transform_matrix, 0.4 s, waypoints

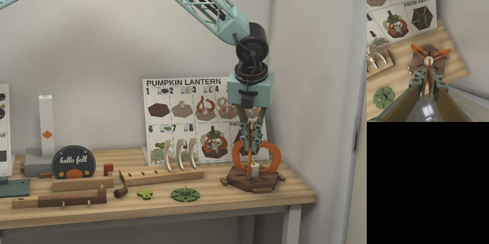R 1046 166 152, 16 30 -94, 87 -50 -1, 5. Camera 496 -1326 728, 21 93 -31, 98 -22 2
matrix: 0.471 0.867 0.164 1.046 0.812 -0.499 0.304 0.166 0.345 -0.010 -0.938 0.152; gripper: 0.005

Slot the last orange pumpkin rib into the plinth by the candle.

matrix: 0.468 0.867 0.173 1.047 0.815 -0.499 0.296 0.167 0.343 0.002 -0.939 0.147; gripper: 0.000
